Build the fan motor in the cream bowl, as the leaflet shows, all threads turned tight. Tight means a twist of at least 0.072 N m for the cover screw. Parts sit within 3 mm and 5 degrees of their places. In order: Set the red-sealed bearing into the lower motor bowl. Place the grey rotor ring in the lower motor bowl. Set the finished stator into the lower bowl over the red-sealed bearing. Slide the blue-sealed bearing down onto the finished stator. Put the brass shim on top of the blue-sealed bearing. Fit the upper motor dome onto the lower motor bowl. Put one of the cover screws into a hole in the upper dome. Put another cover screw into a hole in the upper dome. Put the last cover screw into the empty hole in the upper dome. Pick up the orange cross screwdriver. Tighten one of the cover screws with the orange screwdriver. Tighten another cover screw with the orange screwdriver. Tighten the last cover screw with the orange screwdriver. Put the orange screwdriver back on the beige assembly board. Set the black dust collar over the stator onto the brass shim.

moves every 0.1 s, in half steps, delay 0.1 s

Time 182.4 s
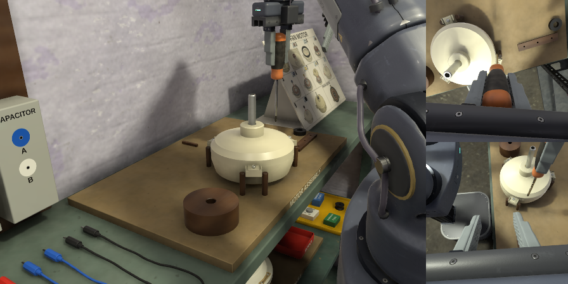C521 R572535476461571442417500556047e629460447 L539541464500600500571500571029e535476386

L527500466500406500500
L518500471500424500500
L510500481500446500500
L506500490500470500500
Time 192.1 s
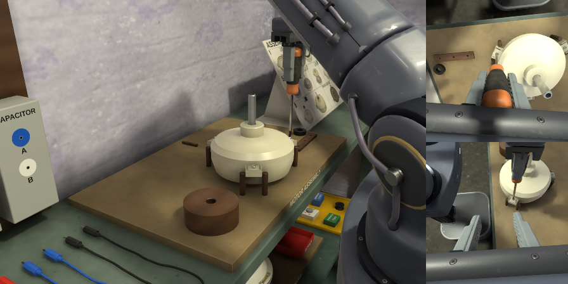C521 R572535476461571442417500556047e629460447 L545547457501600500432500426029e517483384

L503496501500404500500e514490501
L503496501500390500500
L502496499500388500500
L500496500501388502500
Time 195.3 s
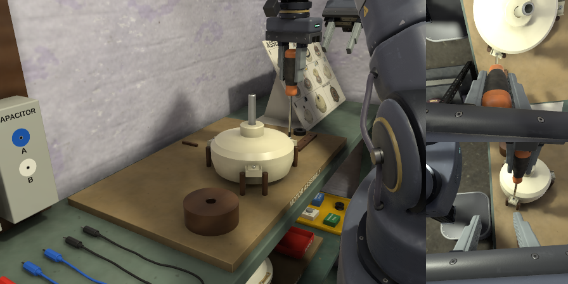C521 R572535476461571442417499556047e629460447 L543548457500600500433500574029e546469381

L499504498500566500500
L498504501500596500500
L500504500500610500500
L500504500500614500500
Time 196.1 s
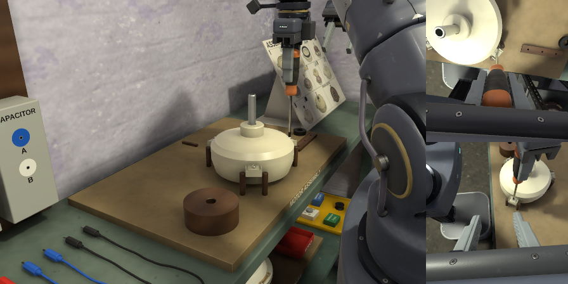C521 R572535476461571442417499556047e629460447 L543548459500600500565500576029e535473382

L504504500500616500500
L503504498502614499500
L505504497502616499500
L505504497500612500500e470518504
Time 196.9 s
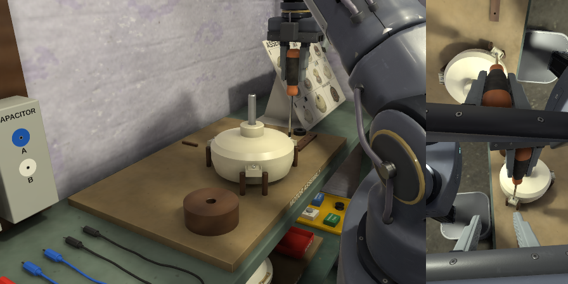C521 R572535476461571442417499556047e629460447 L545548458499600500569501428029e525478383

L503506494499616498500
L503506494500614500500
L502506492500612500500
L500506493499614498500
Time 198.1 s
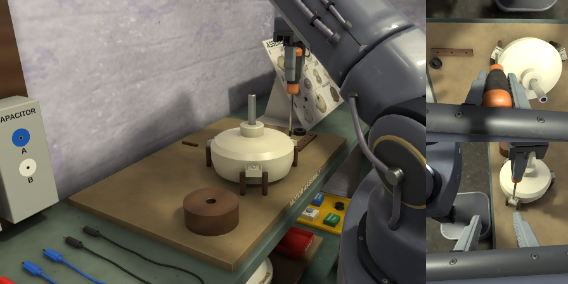C521 R572535476461571442417500556047e629460447 L545547457500600500450500413029e518483384

L503496501500390500500
L503496501500388500500
L500496500500386500500e519490501
L500498500500386500500
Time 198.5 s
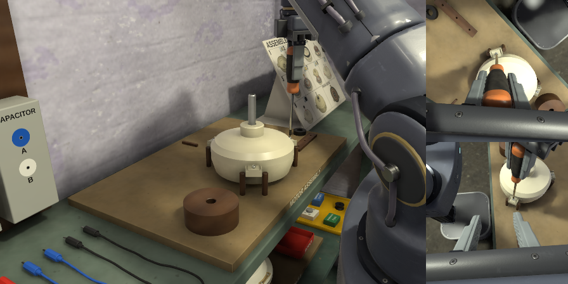C521 R572535476461571442417500556047e629460447 L545546458500600500530500405029e523479383

L498498501500388500500
L498498501501388502500
L497498499501388502500
L497498499500388500500
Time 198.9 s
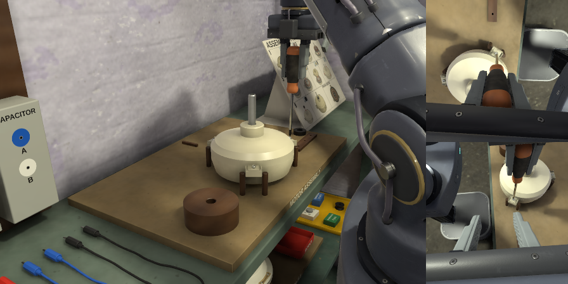C521 R572535476461571442417500556047e629460447 L545547459500600500591500458029e528476383

L497498499500388500500
L496498498500386500500
L497498495500388500500
L497498495500386500500e517490497
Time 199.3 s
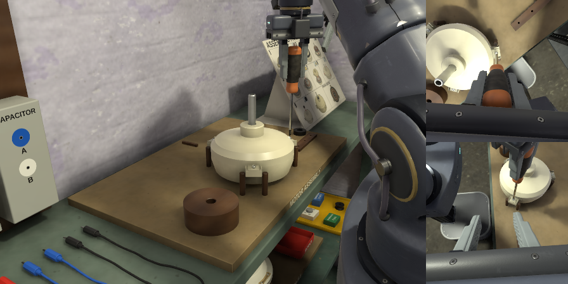C521 R572535476461571442417500556047e629460447 L544547459500600500592500538029e533474382

L497498495501388502500
L497498495501388502500
L499498494502388499500
L499498494502388499500
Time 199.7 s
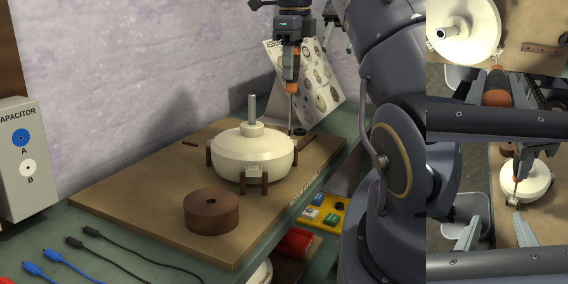C521 R572535476461571442417500556047e629460447 L543547458500600500533500594029e538471381

L499498494500390500500
L500498493500388500500
L501498495500386500500
L500498493500394500500
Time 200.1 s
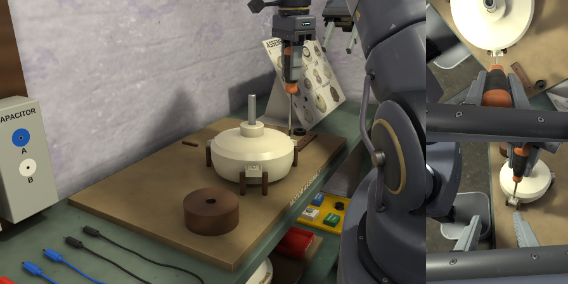C521 R572535476461571442417500556047e629460447 L543547458500600500454500589029e544470381

L501498495501434502500
L502496496501478502500
L501496497500496500500
hold
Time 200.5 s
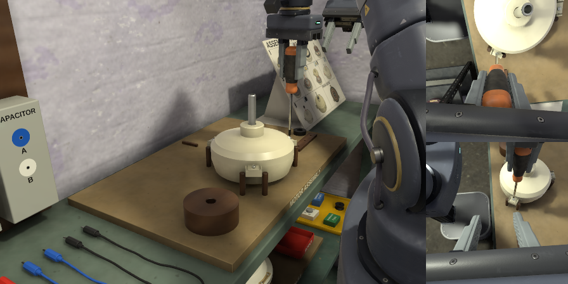C521 R572535476461571442417500556047e629460447 L543546457500600500430500571029e546469381

hold
L501502497
L501504497
L501510497
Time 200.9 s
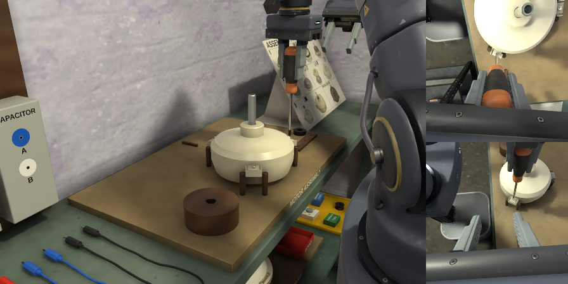C521 R572535476461571442417500556047e629460447 L543547457500600500430500571029e546469381

L500512496500502500500
L498508497500514500500
L499506498500534500500
L499506498500568500500
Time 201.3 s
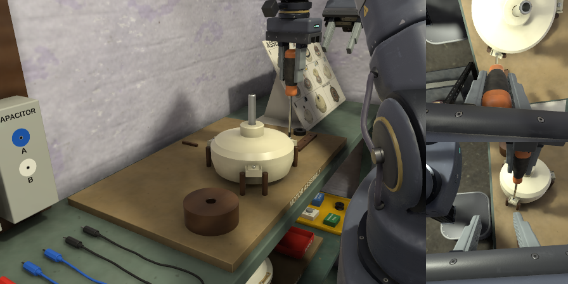C521 R572535476461571442417499556047e629460447 L543548457500600500439500579029e545470381

L498506501500596500500
L498506501500612500500e464514505
L501506502500612500500
L501506502500616500500
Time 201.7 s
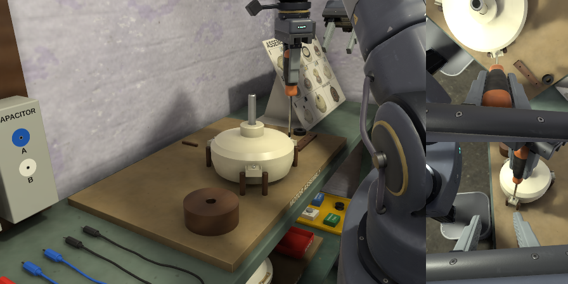C521 R572536476461571442417500556047e629460447 L543548458500600500509500600029e539472382

L501506502500616500500
L503506501502616499500
L503506501502614499500
L504506500502616499500
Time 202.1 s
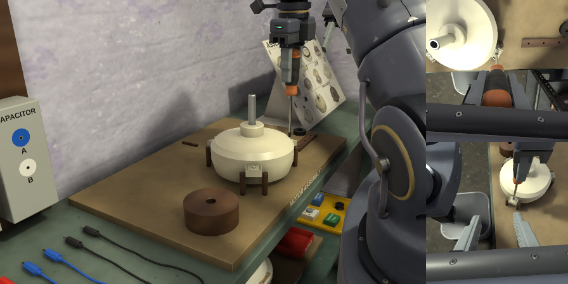C521 R572535476461571442417499556047e629460447 L543548459500600500579500561029e534474383

L504506500500616500500
L506506499502616499500
L505506497502616499500
L504506495502614499500e468516505
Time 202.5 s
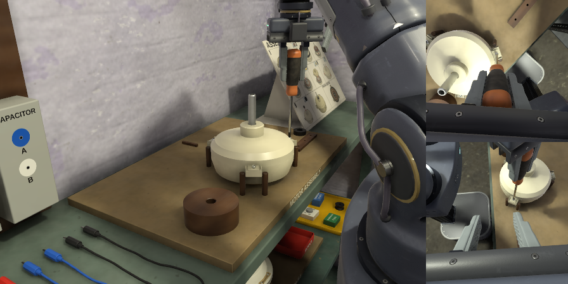C521 R572535476461571442417499556047e629460447 L544548459499600500598501481029e529476383

L504506495502612499500
L504506495499614498500
L504506495499614498500
L503506494500616500500
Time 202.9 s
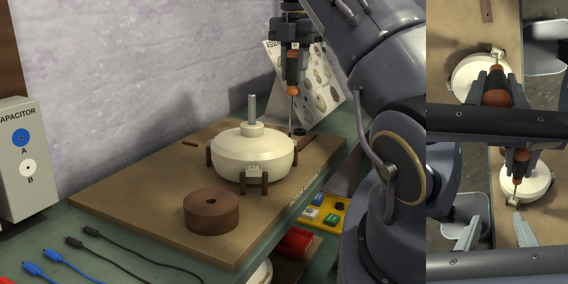C521 R572535476461571442417500556047e629460447 L545548459499600500553500415029e524479384

L502506492501616497500
L500506493501616497500
L500506493499614498500
L500506493500614500500e472524504
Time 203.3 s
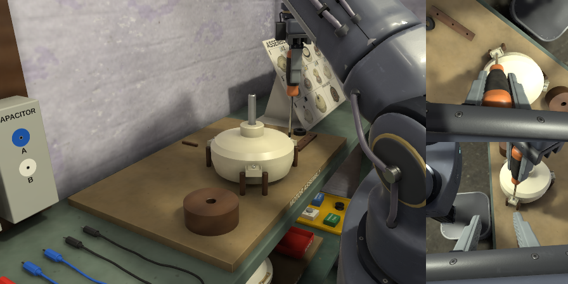C521 R572535476461571442417500556047e629460447 L545548458499600500473500404029e519482384

L499506491499608498500
L499500494499566498500
L500494496
L502492496499490498500
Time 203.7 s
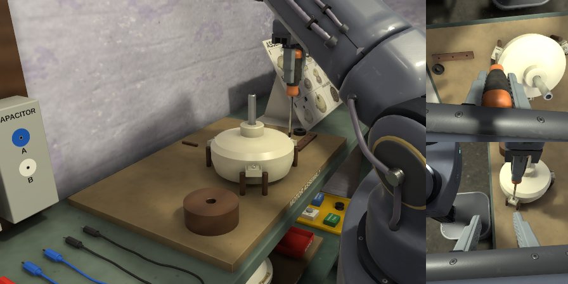C521 R572535476461571442417500556047e629460447 L545548457499600500430500429029e516485384

L502492496500466500500
L502494499500432500500
L503494501500404500500
L501496502500390500500
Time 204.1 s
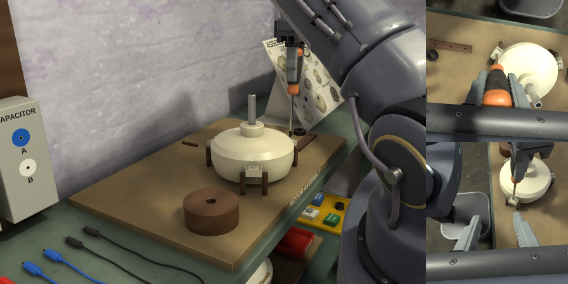C521 R572535476461571442417500556047e629460447 L545547458500600500468500405029e519482384

L501496502501388502500
L500496500501386502500
L500496500500388500500e518490499
L498498501502390499500
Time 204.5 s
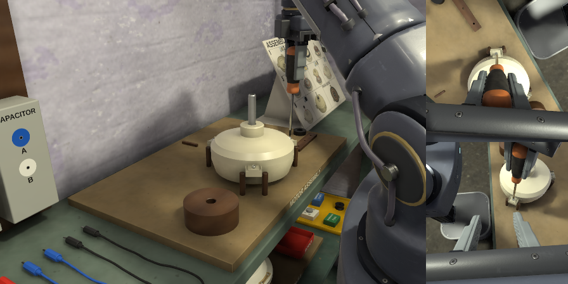C521 R572535476461571442417500556047e629460447 L545547458500600500548500412029e523479383

L498500501500386500500
L497498499500386500500
L497498499500386500500
L496498498500386500500
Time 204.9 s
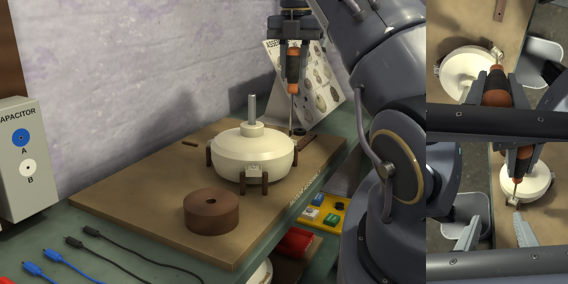C521 R572535476461571442417500556047e629460447 L544547459500600500597500476029e528476383

L496498498500386500500
L496498498501388502500
L497498495501388502500e518492499
L499498494500386500500
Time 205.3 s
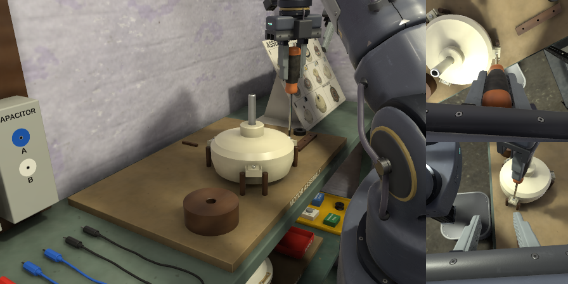C521 R572535476461571442417500556047e629460447 L544547459499600500582500557029e533474382

L496498493502388499500
L497498495500388500500
L499498494500388500500
L500498493500388500500
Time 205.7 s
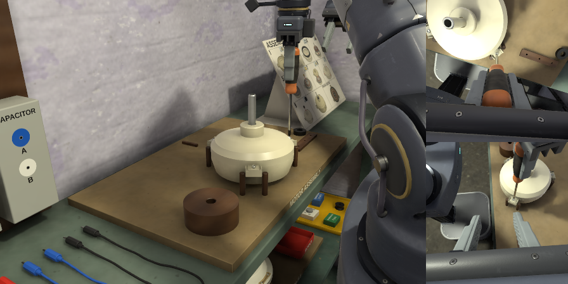C521 R572535476461571442417500556047e629460447 L543547458500600500513500599029e538472382

L500498493500390500500
L502498492500390500500
L503498494501394502500
L501496495501432502500
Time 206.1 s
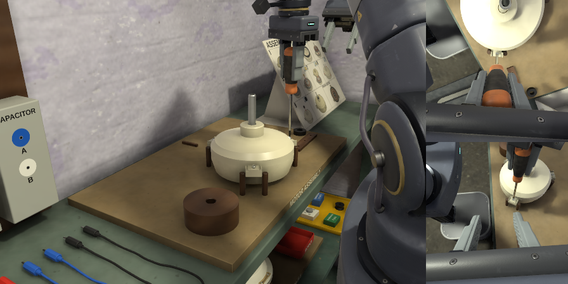C521 R572535476461571442417500556047e629460447 L543547457500600500437500578029e545470381

hold
hold
hold
L501500497
L501504497
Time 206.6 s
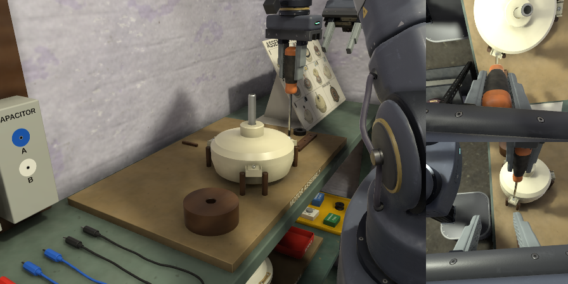C521 R572535476461571442417500556047e629460447 L543547457500600500430500571029e546469381

L501510497
L501512497
L501508497500514500500
L499506498500534500500
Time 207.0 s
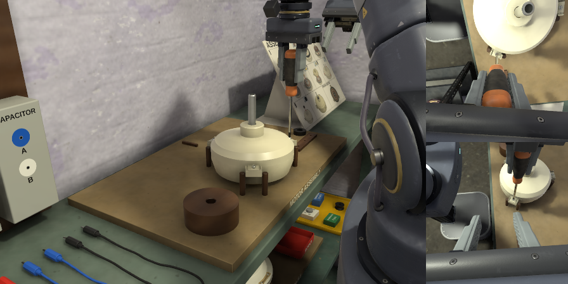C521 R572535476461571442417499556047e629460447 L543548457500600500431500572029e545470381

L500506500500568500500
L498506501500596500500
L498506501500612500500
L500506500500614500500
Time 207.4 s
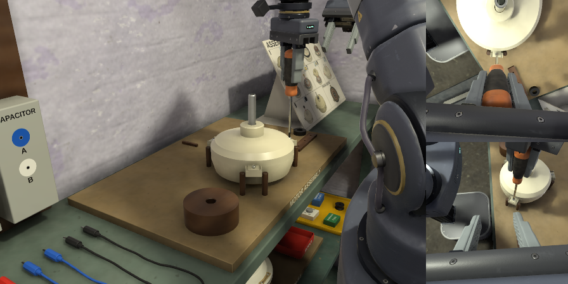C521 R572535476461571442417499556047e629460447 L543548458500600500478500597029e541471382

L501506502500616500500
L501506502500616500500e465516507
L503506501500614500500
L503506501502614499500
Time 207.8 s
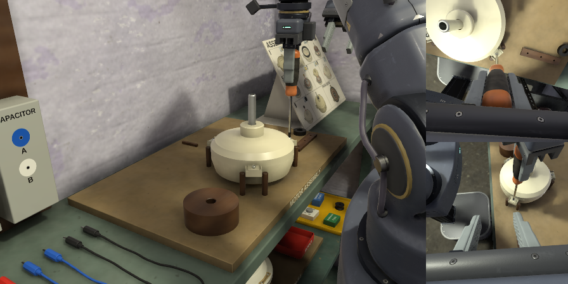C521 R572535476461571442417499556047e629460447 L543548459500600500558501582029e534474383

L504506500500614500500
L504506500500616500500
L503506498500614500500
L505506497502614499500
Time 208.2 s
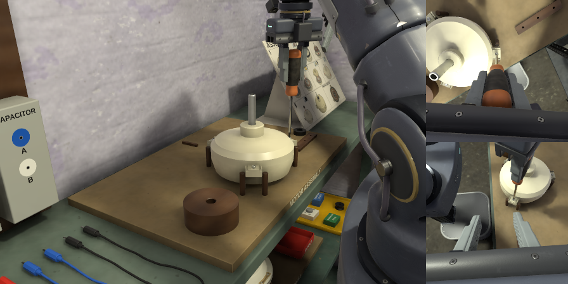C521 R572535476461571442417499556047e629460447 L544548459499600500599501512029e530476383

L505506497502614499500
L505506497500614500500
L504506495499614498500
L503506494501612497500e467520503
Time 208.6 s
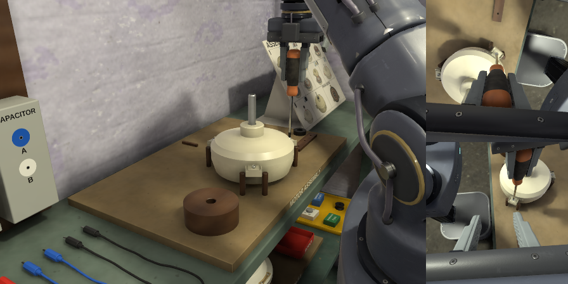C521 R572535476461571442417499556047e629460447 L545548459499600500576501435029e525479384

L503506494501614497500
L503506494501614497500
L500506493500614500500
L500506493500616500500
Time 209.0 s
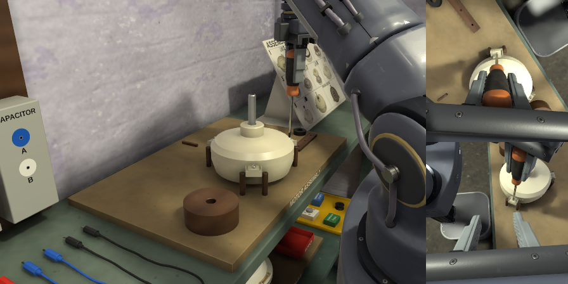C521 R572535476461571442417499556047e629460447 L545548458499600500503500400029e520482384

L499506494499614498500
L499506494499608498500
L499500494501568497500
L500494496
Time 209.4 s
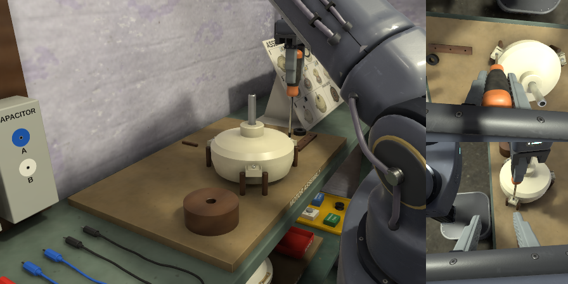C521 R572535476461571442417500556047e629460447 L545548457499600500433499426029e516485384

L502492496500490500500
L503492498500466500500e504498502
L503494498500432500500e508494502
L503496501500404500500
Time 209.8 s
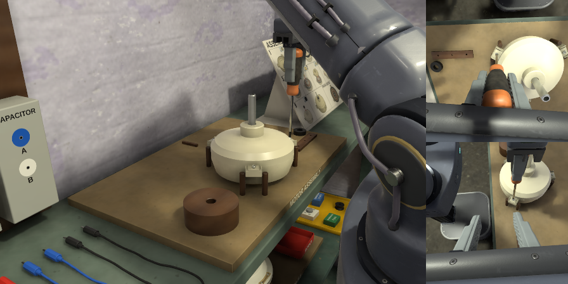C521 R572535476461571442417499556047e629460447 L545548457500600500443500418029e517484384

L503496501501392502500
L501496502501388502500
L501496502500388500500
L498496501502386499500
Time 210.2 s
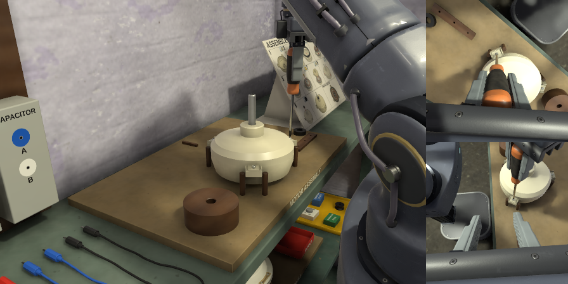C521 R572535476461571442417500556047e629460447 L545547458500600500508500400029e521481384

L498498501502386499500
L498498501500386500500e519492501
L497498499500386500500
L497498499500386500500
